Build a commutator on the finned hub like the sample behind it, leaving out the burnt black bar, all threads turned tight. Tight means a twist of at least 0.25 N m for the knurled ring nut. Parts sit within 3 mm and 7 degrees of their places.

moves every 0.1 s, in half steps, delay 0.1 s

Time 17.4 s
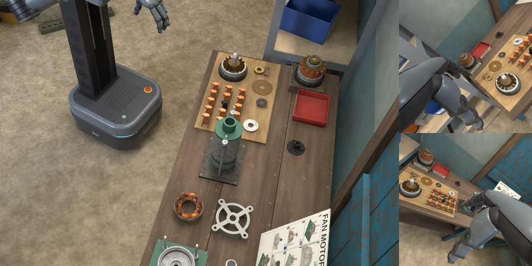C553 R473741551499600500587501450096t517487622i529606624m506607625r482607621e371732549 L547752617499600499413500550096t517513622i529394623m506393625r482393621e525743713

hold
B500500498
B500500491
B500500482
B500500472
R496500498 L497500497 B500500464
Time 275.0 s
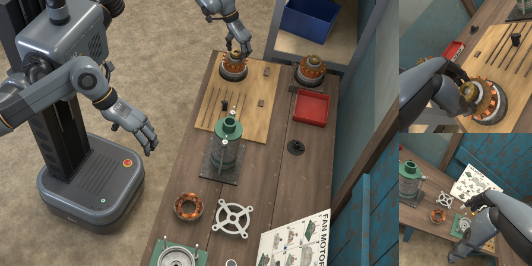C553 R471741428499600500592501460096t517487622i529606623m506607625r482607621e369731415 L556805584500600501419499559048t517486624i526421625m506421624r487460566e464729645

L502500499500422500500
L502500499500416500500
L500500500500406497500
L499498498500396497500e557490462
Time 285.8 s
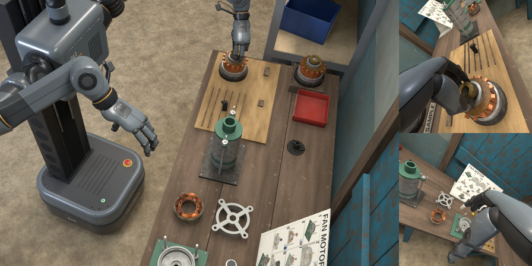C553 R471741428499600500592501460096t517487622i529606623m506607625r482607621e368731416 L556806584501600500496500600033t517477623i526428625m506429624r486457557e479729635

L500498497500594500500
L497498497500576500500
L497498497501554502500
L499498498501530502500
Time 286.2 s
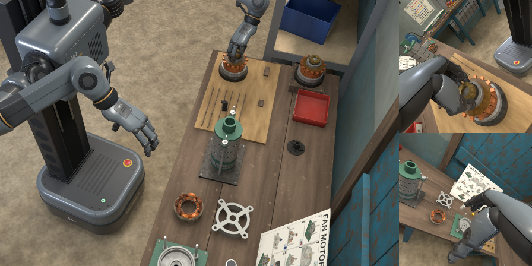C553 R471741428499600500592501460096t517487622i529606623m506607625r482607621e368731416 L556806584500600499561501580033t517478623i526428624m506429624r486457557e492734622

hold
L499498498502502499500
hold
Li500507498
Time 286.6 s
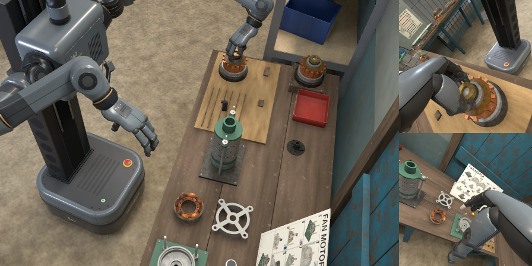C553 R471741428499600500592501460096t517487622i529606623m506607625r482607621e368731416 L555806584500600499571501571033t517478623i526428624m506429623r486457557e494736619

L499498498502494499500t500494499i500503500m500502500
L499500498502486499500t500501500i500499500m500499500
L499500498500468500500
L500500500500444500500t501501500i500498500m500498500
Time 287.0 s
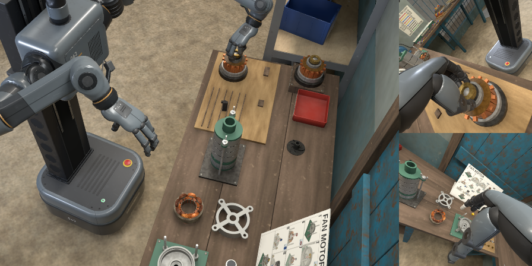C553 R471741428499600500592501460096t517487622i529606623m506607625r482607621e368731416 L555806584500600500567500574034t516479623i526428625m506429624r486457557e493735621

L500500503500420500500t501501500i500497500m500497500e451476554
L497500503500402500500t501502500i500496500m500496500
L497498503499394498500t500505500i500495500m500495501r500501504
L500498503500394497500t500504500m500496501r500501505
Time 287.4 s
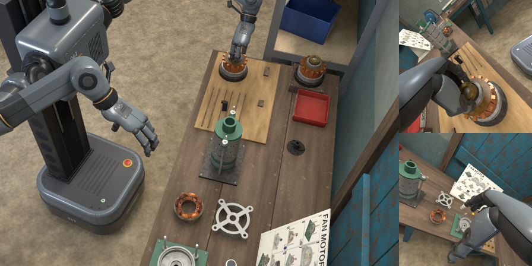C553 R471741428499600500592501460096t517487622i529606623m506607625r482607621e368731416 L556806583500600501518499598040t517481624i526425625m506426623r486457557e484731631

L500500503499402498500m500497501r500501505
L500500500499418498500r500501505
L500500500499430498500m500499500r500501505
L502500499499434498500
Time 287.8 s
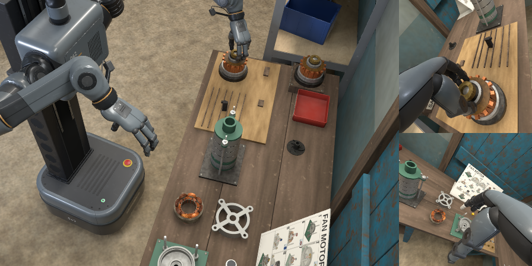C553 R471741428499600500592501460096t517487622i529606623m506607625r482607621e368731416 L555806584500600501450499586047t517485624i526422625m506422625r487459562e469729642

L500500500499434498500
L499498498500434500500r500500501
L499498498500432500500
L499500498500424497500
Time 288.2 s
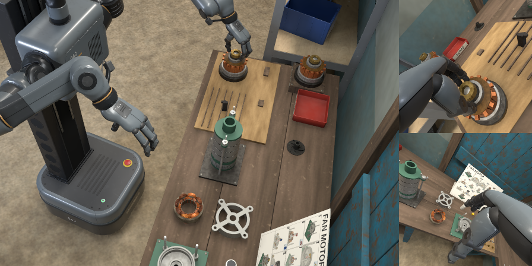C553 R471741428499600500592501460096t517487622i529606623m506607625r482607621e368731416 L555806584499600500415499552047t517485624i526422625m506421624r487459566e464729645

L500500500500416497500
L502498499500410497500
L502500499500400500500e555498466
L502500499500392500500
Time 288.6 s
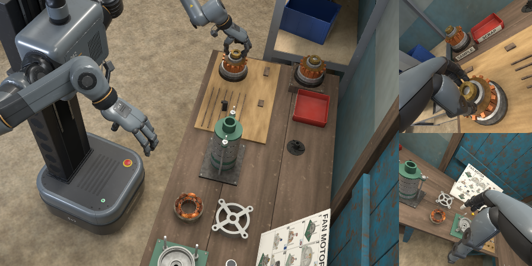C553 R471741428499600500592501460096t517487622i529606623m506607625r482607621e368731416 L555806584500600500400500494048t517485624i526422625m506421624r487459566e467730644

L502498499502390499500
L500502500503390500500
L500500500503390500500
L499500498501394502500e562502430
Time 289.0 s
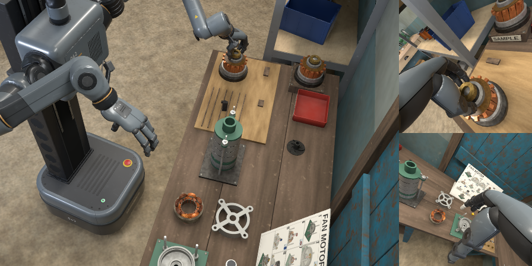C553 R471741428499600500592501460096t517487622i529606623m506607625r482607621e368731416 L555806584500600500436500424048t517485624i526422625m506421624r487459566e482730632

L499500498501404502500
L500498497501420502500
L497500497500442500500
L499500498500466500500
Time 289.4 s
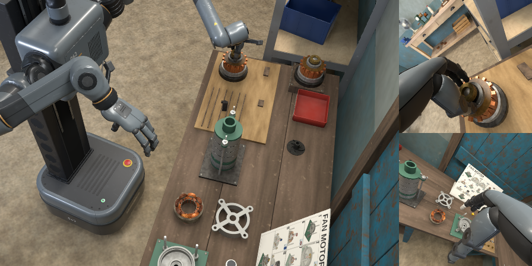C553 R471741428499600500592501460096t517487622i529606623m506607625r482607621e368731416 L555806584500600500501500400048t517485624i526422625m506421624r487459566e493731619

hold
hold
L500500500500500500500
hold
Lt500495500i500505500m500505500
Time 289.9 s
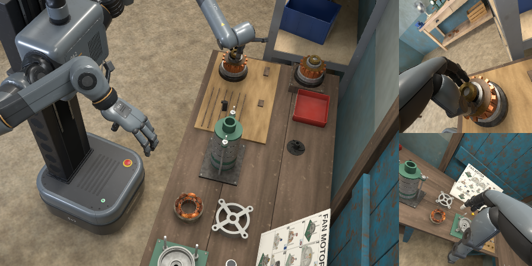C553 R471741428499600500592501460096t517487622i529606623m506607625r482607621e368731416 L555806584500600500516500401048t517485624i526422625m506421624r487459566e495732617

L498500501500502500500t500489500i499510500m500511500
L498500501500506500500t500497500i500501500m500501500
L498500501500510500500t500493499i500503500m500503499r500500499
L498500501500522500500t501489498i500504499m500502499r500500497
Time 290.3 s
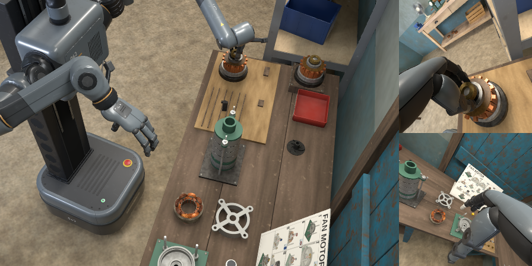C553 R471741428499600500592501460096t517487622i529606623m506607625r482607621e368731416 L555806584500600500513500401038t517481624i526426625m506427625r487459566e494732617

L498500501498542501500t501486497i500506499m500506498e483488521
L500500503498566501500t501486497i499507499m500506499r500500497
L500498503500590500500t501486497r500500497
L500498503500606500500i499507499
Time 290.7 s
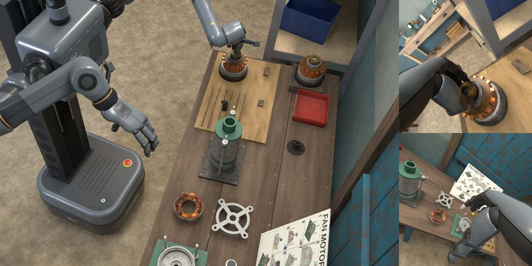C553 R471741427499600500592501460096t517487622i529606623m506607625r482607621e368731416 L555806584500600500475500403033t517478623i526428625m506429624r487459563e491730622

L500500503500612500500r500500497
L500500503497612500500t500486497r500500497
L501498502497612500500
L501498502500610500500r500499497
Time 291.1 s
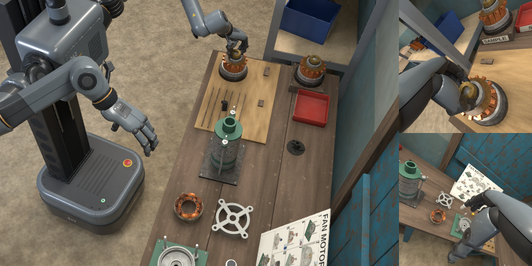C553 R471741428499600500592501460096t517487622i529606623m506607625r482607621e368731416 L555806584500600500412500452033t517478623i526428625m506429624r487459559e477730637

L501498502500606500500
L501500502497600500500
L500500500497586500500
L500500500498574501500r500499499
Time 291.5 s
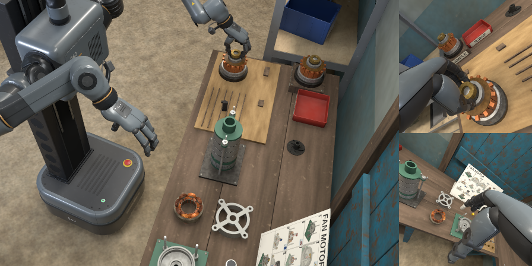C553 R471741428499600500592501460096t517487622i529606623m506607625r482607621e369731416 L555806584500600501404500526033t517478623i526427625m506429624r487458557e465730645

L501500502498568501500
L501500502500566500500
L500500500500566500500
L500500500501566502500
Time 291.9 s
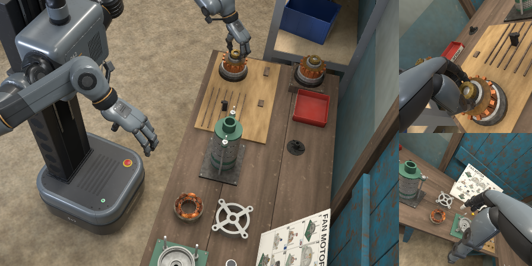C553 R471741428499600500592501460096t517487622i529606623m506607625r482607621e368731416 L556806584501600500428500570033t517477623i526427625m506428624r486457556e465729645

L500500500501572502500e543494473
Re503504497 L499500498501580502500
L500500497501590502500
L500500497501600502500
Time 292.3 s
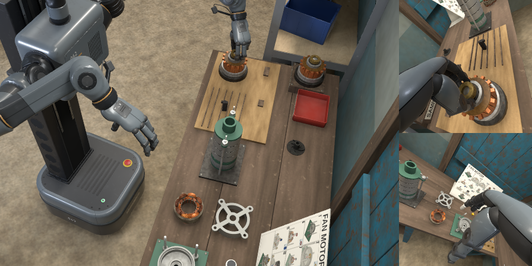C553 R471741428499600500592500460096t517487622i529606623m506607625r482607621e369731415 L556806584501600500468500595033t517477623i526427625m506428624r486457556e473729639

L497500497500606500500
L497500497500600500500
L497500497501588502500
L497500497501568502500
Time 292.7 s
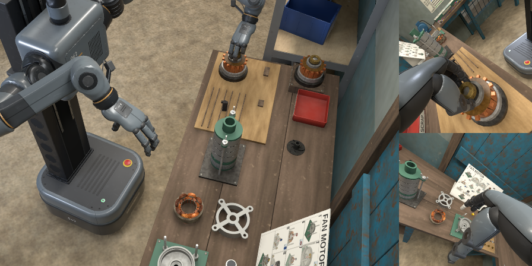C553 R471741428499600500592501460096t517487622i529606623m506607625r482607621e369731415 L556806584500600499548501588033t517478623i526428625m506429624r486457556e488733627

L497498497503546500500
L499498498503522500500
hold
L497498500502502499500
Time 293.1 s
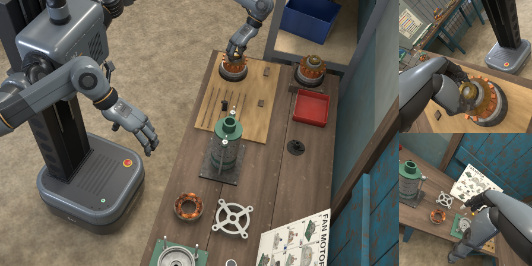C553 R471741428499600500592501460096t517487622i529606623m506607625r482607621e369731415 L556806583499600499571501571033t516478623i526428625m506429624r486457556e494737620

hold
hold
L497498500502490499500t501489498i500505499
L497498500502478499500t500496500i500502500m500501500
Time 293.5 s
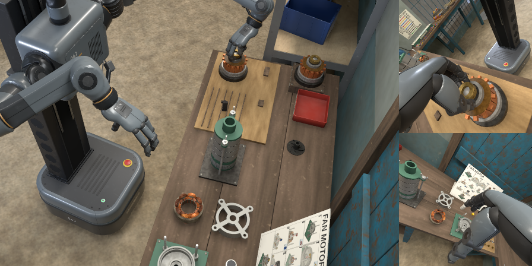C553 R471741428499600500592501460096t517487622i529606623m506607625r482607621e369731415 L556806583500600499571501571033t516478623i526428625m506429624r486457556e494737620

L497498500502458499500t500501500i500499500m500499500
L498498501502434499500t501501500i500498500m500498500e461480547
L498498501500412500500t501501500i500497500m500497500
L500500503499398498500t501501500i500497500m500497500
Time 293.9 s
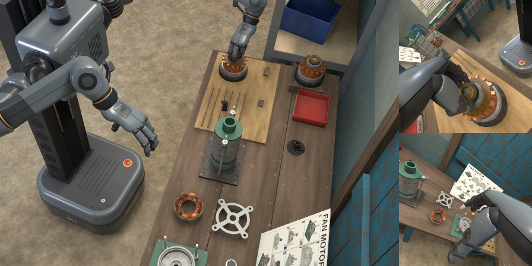C553 R471741428499600500592501460096t517487622i529606623m506607625r482607621e369731415 L555806583500600500539500592037t516481624i526427625m506428624r486457556e489734626

L498500504500392497500t501505500i500495500m500494500r500501502
L498500504502394499500r500501505
L498500501499408498500t500503500m500495500r500502508
L502500499499424498500t500501500r500502506
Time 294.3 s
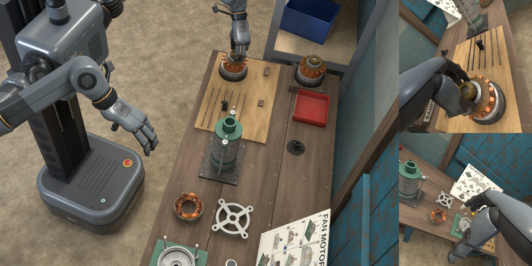C553 R471741428499600500592501460096t517487622i529606623m506607625r482607621e369731415 L555806584499600501464499593046t517485624i526422625m506422624r487459559e474730639

L502500499499432498500m500499500r500501505
L500500500500434497500r500500503
L498498501500434497500
L499498498499434498500
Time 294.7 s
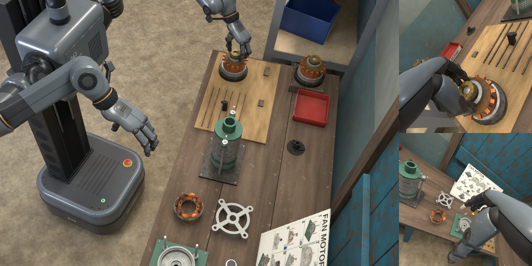C553 R471741428499600500592501460096t517487622i529606623m506607625r482607621e369731415 L555806584500600501422499563048t517485624i526422625m506421624r487460565e465729644

L500500497499430498500r500500501
L502500499499422498500
L502500499499414498500
L500500500502404499500e542500476
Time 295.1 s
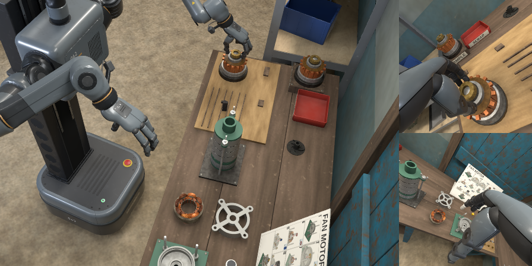C553 R471741428499600500592501460096t517487622i529606623m506607625r482607621e369731415 L555806584500600500401500513048t517485624i526422625m506421624r487460567e464730645

L500498500502396499500
L502496499502392499500
L500502500500390500500
L500502497500390500500
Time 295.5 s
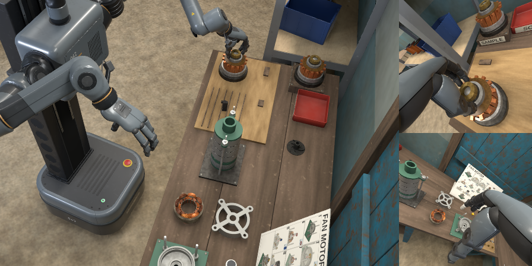C553 R471741428499600500592500460096t517487622i529606623m506607625r482607621e369731415 L555806584500600500414500448048t517485624i526422625m506421624r487460567e476730638

L500500497501390502500
L499500498501398502500e562504427
L497500497501410502500
L499498498501430502500
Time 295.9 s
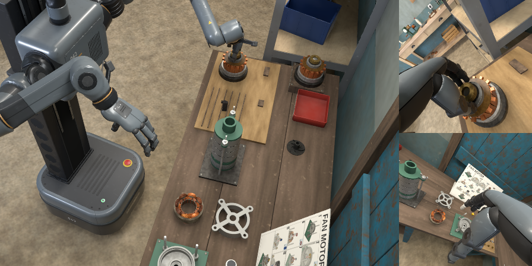C553 R471741428499600500592501460096t517487622i529606623m506607625r482607621e369731415 L555806584501600500485500401048t517485624i526422625m506421624r487460567e490731624

L499500498501452502500
L500500500501474502500
hold
hold
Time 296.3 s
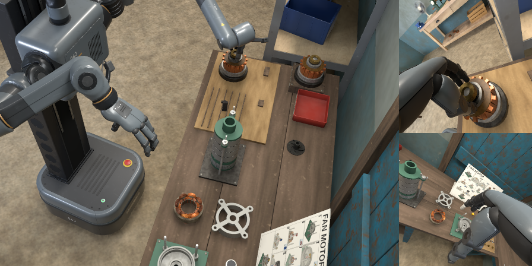C553 R471741428499600500592501460096t517487622i529606623m506607625r482607621e369731415 L555806584500600501516501401048t517485624i526422625m506421624r487460567e495733617

L500500500500502500500t500498500i500502500m500501500
L500500500499506498500t500493500i499507500m500507500
L500500500499510498500t500489500i499511500m500512500
L498500501498514501500t500497500i500501500m500501500
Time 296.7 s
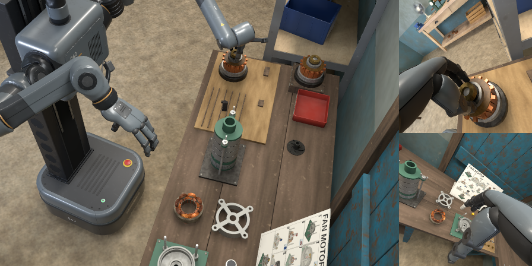C553 R471741428499600500592501460096t517487622i529606623m506607625r482607621e369731415 L555806584500600500514500401041t517482624i526426625m506424624r487460567e495733617

L498500501501532502500t501494499i500502499m500501499r500500498
L498500501500556500500t501488498i500504499m500501499r500500497
L500500503498582501500t501486497i500506499m500505499
L498500504498602501500t500486497i499507499m500506499r500500497
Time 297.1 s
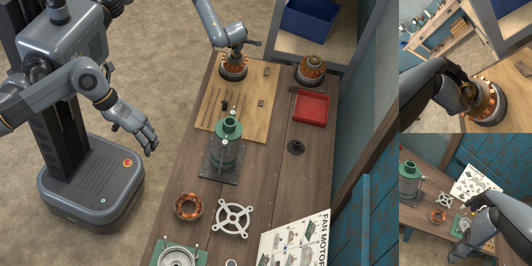C553 R471741427499600500592501460096t517487622i529606623m506607625r482607621e369731415 L555806583500600500482500402034t518478624i526428624m506428624r487460564e492732621

L498500504500610500500t500486497i499508499r500500497e434486568
L498500504499612498500t500486497
L500500503497612500500r500500497
L500500503498610501500
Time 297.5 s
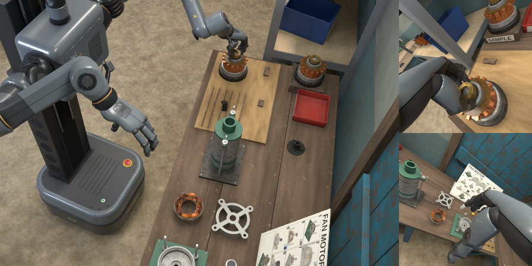C553 R471741428499600500592501460096t517487622i529606623m506607625r482607621e369731415 L555806584500600500422500437033t518478624i526428625m506429624r487460562e479730635

L500500503500608500500
L500500503500604500500r500499497
L500500503498592501500
L501500502498578501500
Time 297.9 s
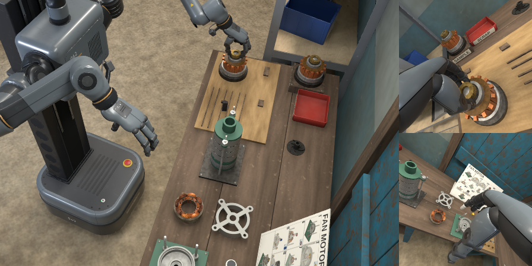C553 R471741428499600500592501460096t517487622i529606623m506607625r482607621e369731415 L555806584500600501401500512033t518478623i526428625m506428624r487460559e465730645

L501500502498570501500
L501500502498566501500t499486497m500506498r500498499
L501500502500566500500t499488497m500505498
L500500500501566502500t499486497m500506498
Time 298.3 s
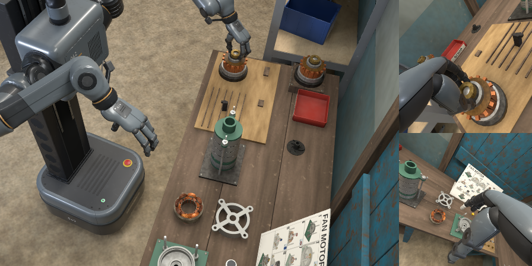C553 R471741428499600500592501460096t517487622i529606623m506607625r482607621e369731415 L555806584500600500425500566033t518478623i526428625m506428624r486458557e464729645

L500500500501568502500
L500500500501576502500
L500500500501586502500t500487497
L499500498501596502500
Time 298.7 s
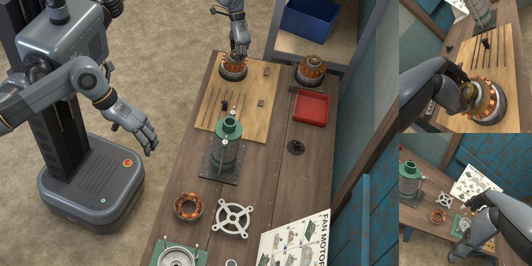C553 R471741428499600500592500460096t517487622i529606623m506607625r482607621e369731415 L555806584501600500470500595033t517477623i526428625m506428624r486457556e471729641

L500500497500606500500
L500500497500604500500t500491498i500506499m500504499e574522433
L499500498501594502500t500489498i500507499m500504499
L497500497503576500500t500487498m500505499
